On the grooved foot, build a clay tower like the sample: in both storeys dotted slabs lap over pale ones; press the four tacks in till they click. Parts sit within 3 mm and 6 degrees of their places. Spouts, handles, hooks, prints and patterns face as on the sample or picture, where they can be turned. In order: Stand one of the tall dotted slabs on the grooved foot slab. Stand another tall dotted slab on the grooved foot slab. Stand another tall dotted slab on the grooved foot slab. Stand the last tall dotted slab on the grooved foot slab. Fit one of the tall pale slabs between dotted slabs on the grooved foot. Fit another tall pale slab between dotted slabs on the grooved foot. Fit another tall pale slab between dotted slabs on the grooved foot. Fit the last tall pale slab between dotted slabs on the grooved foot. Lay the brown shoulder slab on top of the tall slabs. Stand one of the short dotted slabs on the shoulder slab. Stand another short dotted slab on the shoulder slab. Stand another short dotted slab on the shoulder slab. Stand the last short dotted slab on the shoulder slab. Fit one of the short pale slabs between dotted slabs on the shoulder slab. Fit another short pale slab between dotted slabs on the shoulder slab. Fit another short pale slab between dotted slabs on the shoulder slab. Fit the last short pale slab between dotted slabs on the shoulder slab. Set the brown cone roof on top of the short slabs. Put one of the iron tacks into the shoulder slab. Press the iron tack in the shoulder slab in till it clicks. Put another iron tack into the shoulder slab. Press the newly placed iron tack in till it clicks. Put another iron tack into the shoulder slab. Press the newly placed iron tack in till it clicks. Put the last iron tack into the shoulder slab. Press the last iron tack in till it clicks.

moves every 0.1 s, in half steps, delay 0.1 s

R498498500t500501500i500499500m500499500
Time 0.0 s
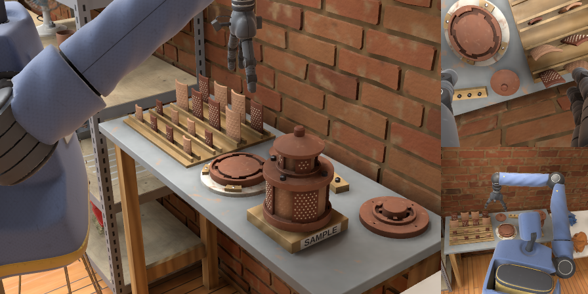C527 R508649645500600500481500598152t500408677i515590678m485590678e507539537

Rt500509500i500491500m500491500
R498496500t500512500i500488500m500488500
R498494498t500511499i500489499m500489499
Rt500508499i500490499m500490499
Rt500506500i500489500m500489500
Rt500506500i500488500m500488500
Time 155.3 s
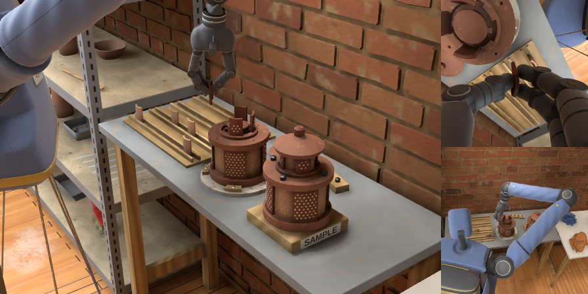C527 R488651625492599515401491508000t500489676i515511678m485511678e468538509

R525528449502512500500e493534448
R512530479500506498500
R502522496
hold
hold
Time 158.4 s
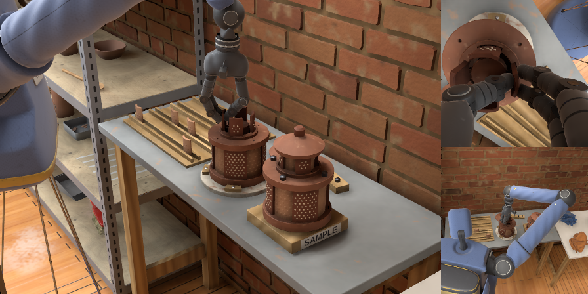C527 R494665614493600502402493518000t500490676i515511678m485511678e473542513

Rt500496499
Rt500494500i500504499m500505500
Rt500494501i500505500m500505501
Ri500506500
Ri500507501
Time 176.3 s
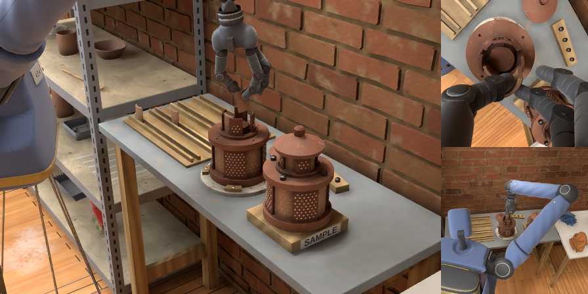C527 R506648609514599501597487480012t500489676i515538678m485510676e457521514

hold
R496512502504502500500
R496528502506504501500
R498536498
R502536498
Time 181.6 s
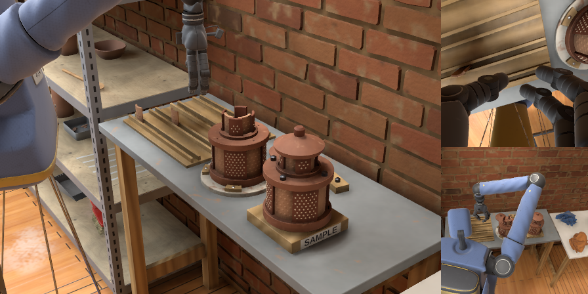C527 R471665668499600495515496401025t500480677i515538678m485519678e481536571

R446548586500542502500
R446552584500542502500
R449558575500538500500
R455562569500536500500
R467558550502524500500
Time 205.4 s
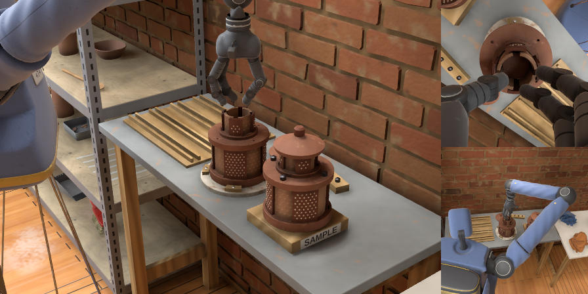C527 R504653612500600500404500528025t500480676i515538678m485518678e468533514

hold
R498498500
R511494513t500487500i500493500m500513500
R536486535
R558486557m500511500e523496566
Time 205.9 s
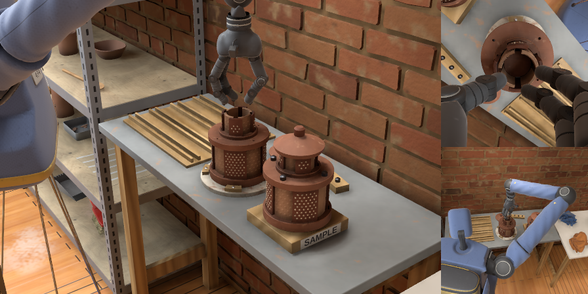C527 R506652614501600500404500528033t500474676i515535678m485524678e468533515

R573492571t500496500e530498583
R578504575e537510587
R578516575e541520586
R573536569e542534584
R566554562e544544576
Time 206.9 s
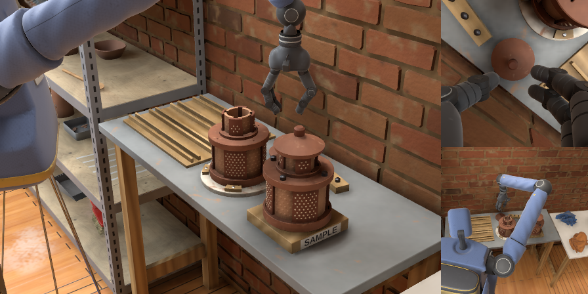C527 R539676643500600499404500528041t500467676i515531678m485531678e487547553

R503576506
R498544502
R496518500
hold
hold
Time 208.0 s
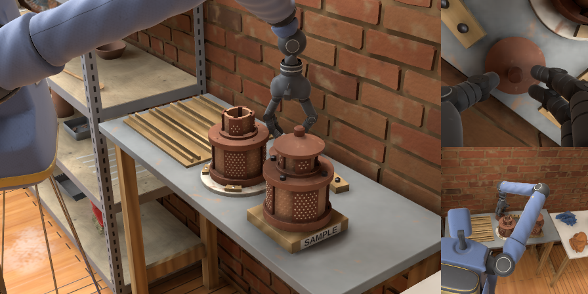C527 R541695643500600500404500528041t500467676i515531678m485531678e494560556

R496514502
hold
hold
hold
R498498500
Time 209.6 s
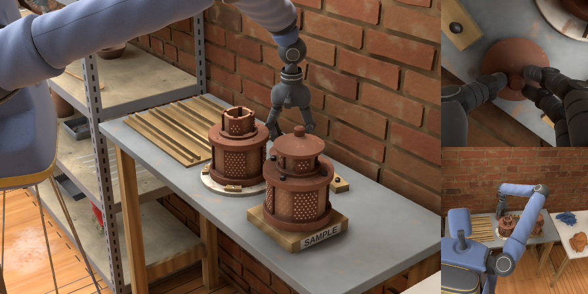C527 R541700643500600500404500528019t500479676i515522678m485520678e495563556

Rt500499500i500496500m500495500
Rt500499500i500496500m500495500
Ri500496500m500494500
Ri500496501m500494500
Ri500495500m500494499
Ri500495500m500493499
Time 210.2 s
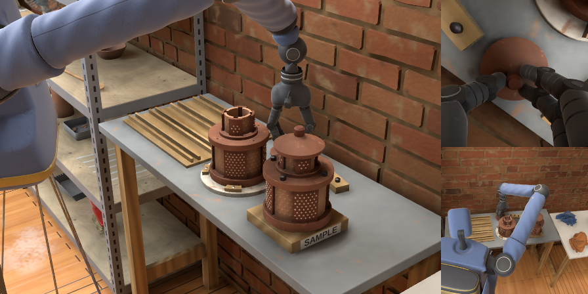C527 R541699643500600500404500528016t500477677i515516678m485516679e495563556

Ri500494499m500493499
Ri500494499m500494499
Ri500498499m500498499
Rt500511496i500495497m500494497
Rt500518493i500489495m500489495
Rt500523491i500485494m500485493
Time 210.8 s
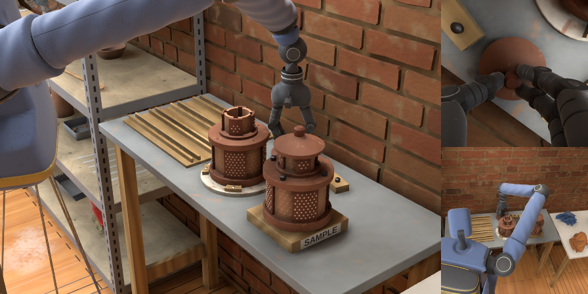C527 R541699643500600500404500528013t500476677i515512678m485512678e495563556

Rt500522491
hold
hold
R496488502
R496474502
R496462502e490478503
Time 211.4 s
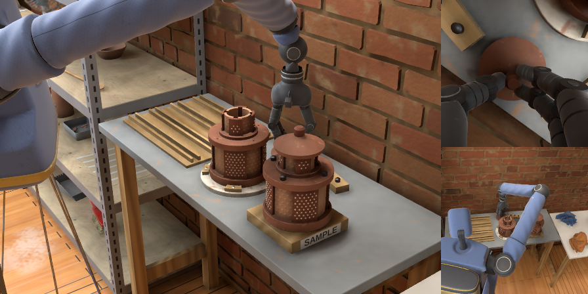C527 R541697643500600500404500528010t500478677i515512678m485511677e495562555

R496460502
R498470502
hold
hold
hold
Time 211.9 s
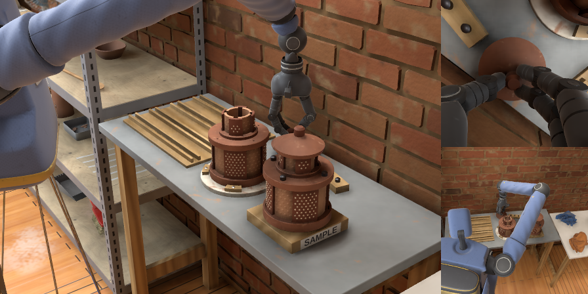C527 R541692643500600500404500528010t500478677i515512678m485511677e493558555

R496466500
R494436501
R494414499
R491410495e477454494
R487410493e475452492
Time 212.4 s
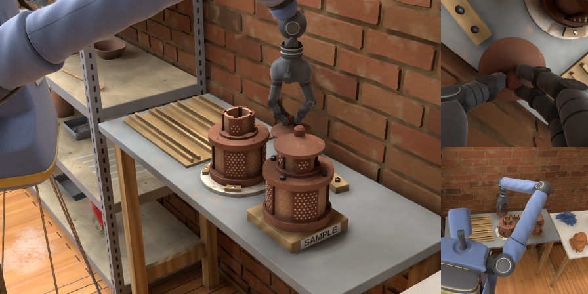C527 R540679643501600500404500528010t500478676i515512678m485511677e490552553

R485408491e473452489
R481408486e472456483
R474410482498500502500e470456479
R467416475e469460473
R461420470e468460465
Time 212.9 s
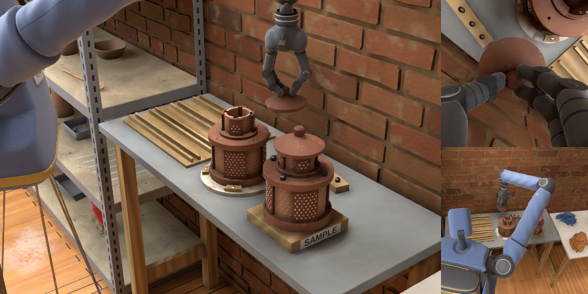C527 R535654638500600500404500528010t500478676i515512678m485511677e480536546

R452430463500500502500e467464455
R446438459e467470447
R439454452500500504500e468480443
R435468448e472486438
R432484446498500504500e475496434
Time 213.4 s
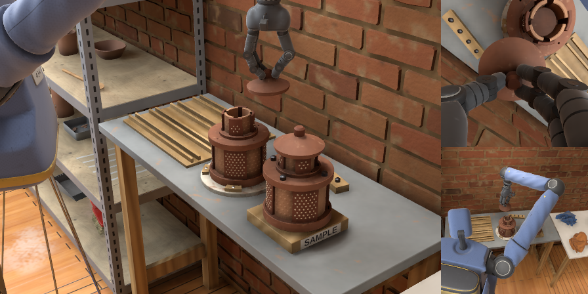C527 R522641628499600501404499528010t500478676i515512678m485511677e472529534

R430498445e479504432
R433516448e484512435
R441526454500500504500e490518443
R457530468
R476526482
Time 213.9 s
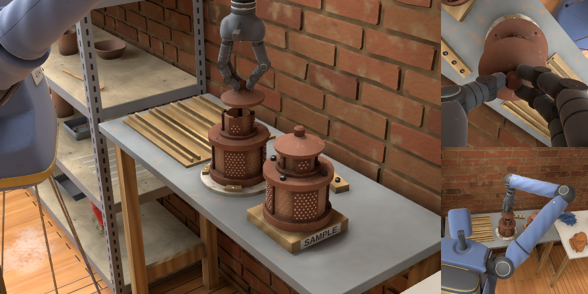C527 R505644614497600501404497528010t500478676i515512678m485511677e465529516

R487516495
hold
hold
hold
hold
hold
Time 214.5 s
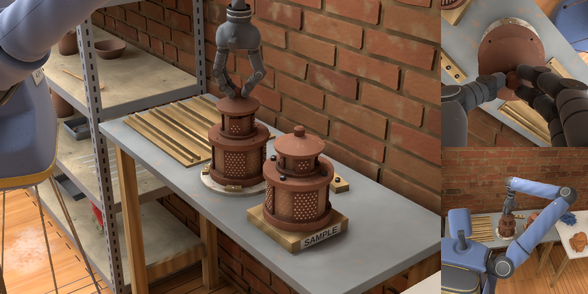C527 R503648613496600501404496528010t500478676i515512678m485511677e466532513

R498504502
R498512502500500502500
R498512502
R498506502
R498502502
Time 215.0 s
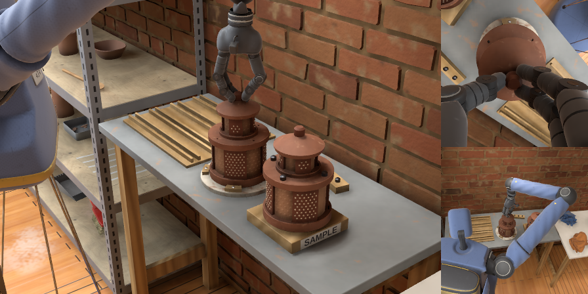C527 R503650613495600501404495528010t500478676i515512678m485511677e467533513

R496502500
R496506500i500485493m500487495
R498506502
R498504502
hold
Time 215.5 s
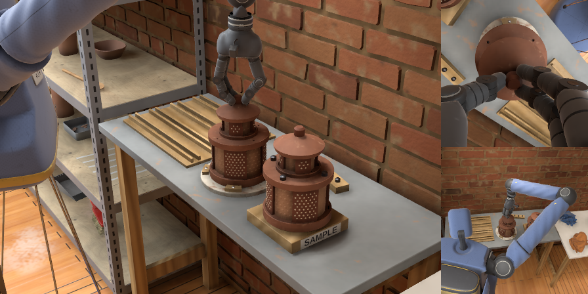C527 R503653613495600501404495528010t500478676i515512678m485511678e468534513

hold
Rt500515494i500489495m500490496
Rt500505499i500496499m500496499
Rt500499500i500501500m500501500
Rt500498500i500502500m500502500
R498498502t500497500i500503500m500503500
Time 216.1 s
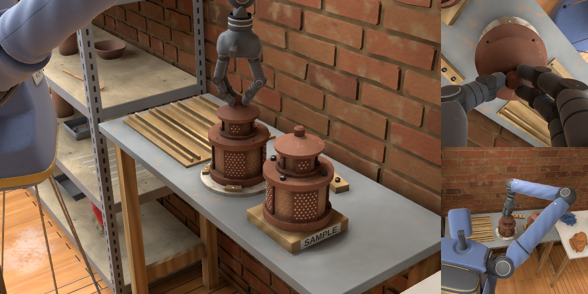C527 R503653613495600501404495528014t500476677i515513678m485512678e468535513

Rt500496500i500504500m500504500
Rt500493500i500513500m500514500
Rt500496500m500512500
Rt500501500i500508500m500508500
Ri500502500
hold
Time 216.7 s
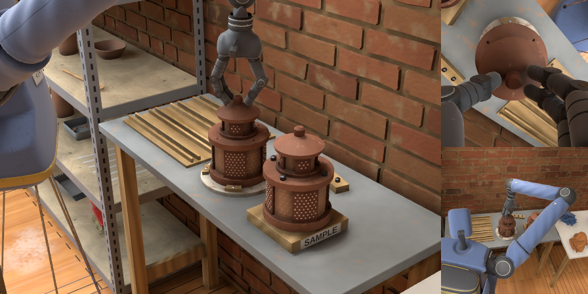C527 R503653613495600501404495528032t500470677i515526678m485525678e468535514

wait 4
R496496502
hold
hold
hold
R496480500
R496460500e484480500
R498450502
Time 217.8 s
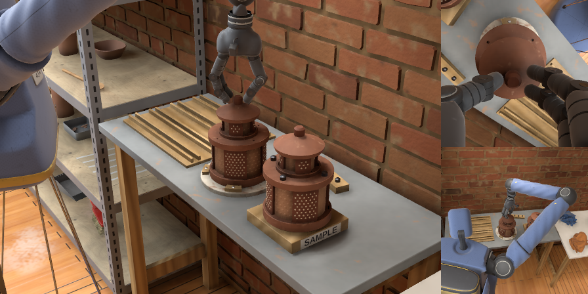C527 R503650613495600501404495528030t500473677i515526678m485525678e468534513

R498452504
R498470502
hold
hold
R498496502
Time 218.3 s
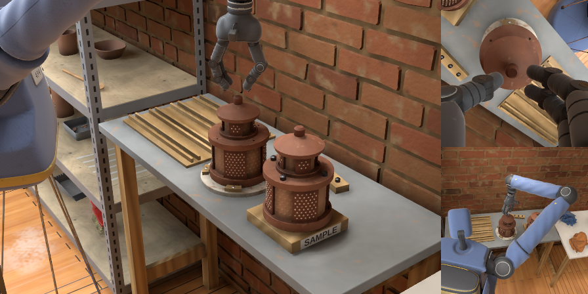C527 R503643613495600501404495528030t500473677i515526678m485525678e464529513

R496496502t500491503i500509503m500509503
Rt500470506i500530505m500530505
Rt500454504i500551503m500551503
Rt500449497i500551497m500552497
Ri500536494m500537494
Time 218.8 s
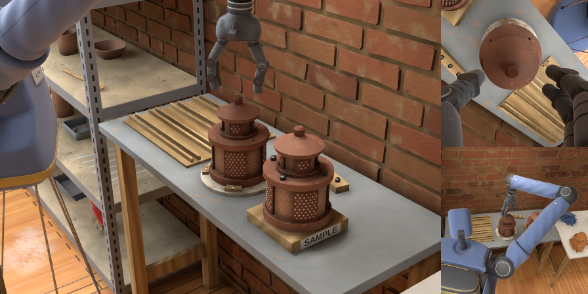C527 R503643613495600501404495528105t500437683i515564684m485564684e464529513

Rt500479494i500518495
hold
hold
R527490493500490500500t500504500i500496500m500496500
R561486484500482498500t500512500i500489500m500488500
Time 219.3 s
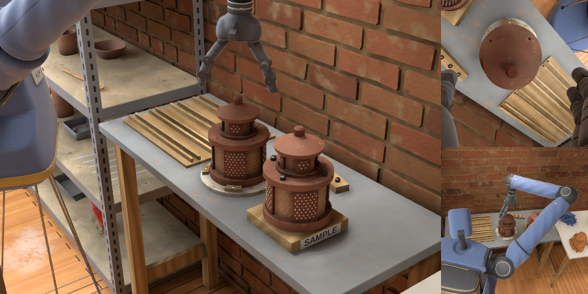C527 R503643613495600501404495528152t500408677i515590678m485590678e464529513

R586486477500476498500t500512500i500489500e504496518
R594492475500472500500t500510499i500490499m500490499e509496525
R600498472500470498500t500507499i500490499m500490499e515500531
R600508472498470498500t500506500i500489500m500489500e521506532
R596518472500472498500t500506500i500488500m500488500e525514534
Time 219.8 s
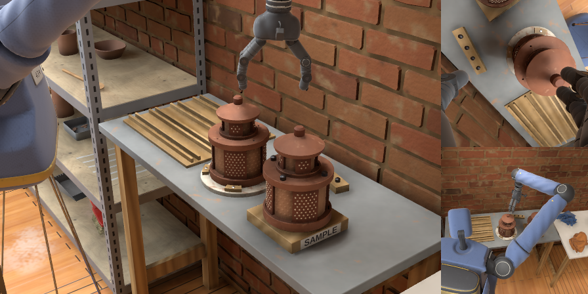C527 R528641605495600500400495504125t500425676i515572678m485572678e466528518

R596528474500472498500t500507500i500488500m500488500e530520535
R590542475500474496500t500507500i500488500m500488500e535532531
R584554478500476496500t500508500i500488500m500488500e548556519
R574566479500478496500t500508500i500488500m500488500e552566513
R566578479500480496500t500509500i500488496m500488496e548566513
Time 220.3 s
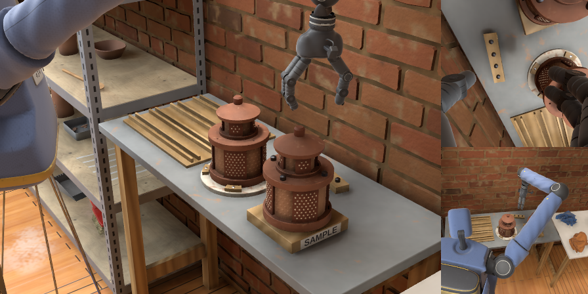C527 R552652598495600499402495479096t500435677i515554678m485554678e474535526

R555586485500484496500t500509500i500488490m500488490e549578505
R543590490500486498500t500510500i500487484m500487483e549582503
R533598491500490498500t500509500i500488486m500488486e545580504
R524602496500492498500t500512493i500489492m500489492e542590496
R514600499t500512488i500490497m500490498
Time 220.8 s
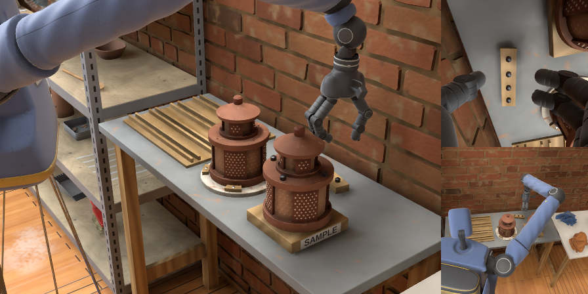C527 R566679594495600498406495466057t500452675i515532661m485532660e488558528

R510594497500498498500t500512485i500488500m500488500
R502578500t500512488i500495500m500495500e523568494
R498558502t500509493i500495500m500495500e519566486
R498530500t500507498i500497500m500497500e511544489
Rt500505500
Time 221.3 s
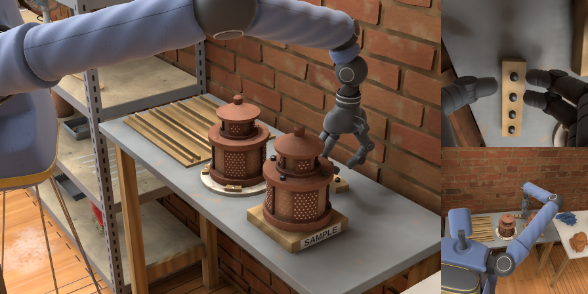C527 R567698593496600498407495465030t500469658i515522660m485522660e493572526

Rt500505500
Rt500507500
hold
Rt500501499i500499499m500499499
R498506500t500502500
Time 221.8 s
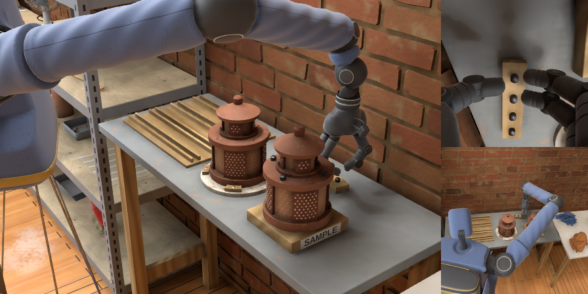C527 R567698593496600498406496465020t500477659i515520660m485520660e493573525

R498520498500498500500t500501499i500498499
R496528498t500503499i500497499m500497499
R498526498t500501500i500501500m500500501
R498516500m500501501
R496510500t500500501i500502501
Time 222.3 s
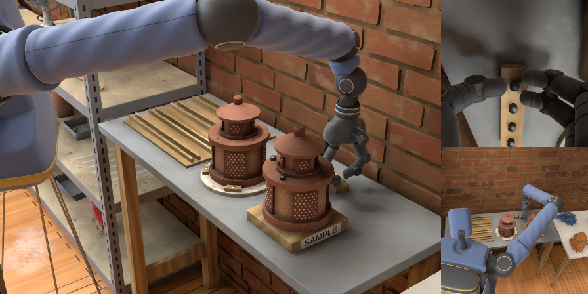C527 R567704592496600498407495464017t500479658i515518659m485518660e494577525

R496504502m500501500
hold
R498498502
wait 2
Rt500505500i500495500m500495500
hold
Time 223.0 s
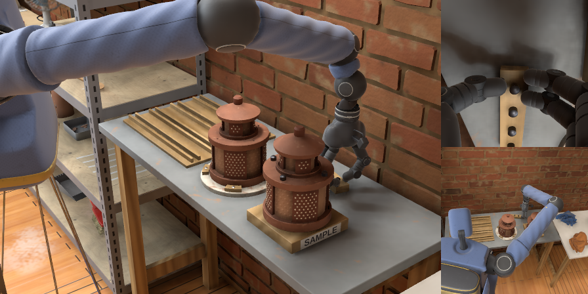C527 R567706592496600498407495464018t500479659i515520660m485519660e495578525

Rt500505500i500495500m500495500
Rt500504500i500495500m500495500
Rt500503500i500495500m500495500
Rt500500499i500495500m500498500
Rt500499499i500495499m500500499
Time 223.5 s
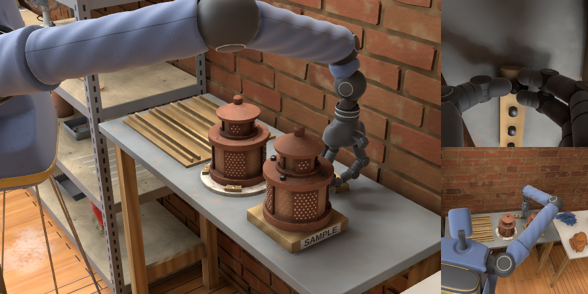C527 R567706592496600498407496464005t500485659i515512660m485513661e495578525

Rt500501499i500500499m500498499
Rt500503499i500500499m500497499
Rt500504498i500500499m500496498
Rt500503499
Rm500496498
hold
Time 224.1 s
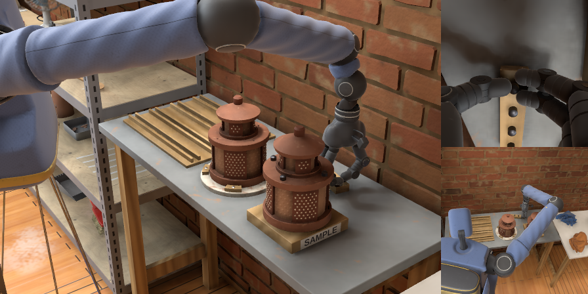C527 R567706592496600498407495464004t500485659i515509659m485513661e495578525

Rt500503498
hold
R498490500i500499500
R498476500t500504498m500495498
R496454502500502498500
